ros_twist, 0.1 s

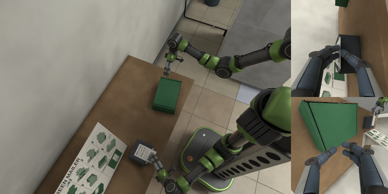R 604 -80 950, -17 67 -72, -18 70 70, 12, tips 0 -15 145, 12 15 146, -12 14 146. L 367 430 876, 89 -43 -14, -13 6 -99, 0, tips 0 8 145, 12 -7 146, -12 -7 147. Base. Camera 254 632 2043, 29 -38 -88, -81 -58 -1

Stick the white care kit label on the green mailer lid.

right_twist: {linear: {x: 0.000, y: 0.000, z: 0.000}, angular: {x: 0.00, y: 0.00, z: 0.00}}
right_gripper: {position: 0.013}
right_thumb: {thumb_x: 0.000, thumb_y: 0.000, thumb_z: 0.000}
right_index: {index_x: 0.000, index_y: 0.000, index_z: 0.000}
right_middle: {middle_x: 0.000, middle_y: 0.000, middle_z: 0.000}
left_twist: {linear: {x: 0.000, y: 0.000, z: 0.000}, angular: {x: 0.00, y: 0.00, z: 0.00}}
left_gripper: {position: 0.000}
left_thumb: {thumb_x: 0.000, thumb_y: 0.000, thumb_z: 0.000}
left_index: {index_x: 0.000, index_y: 0.000, index_z: 0.000}
left_middle: {middle_x: 0.000, middle_y: 0.000, middle_z: 0.000}
cmd_vel: {linear: {x: 0.000, y: 0.000}, angular: {z: 0.00}}
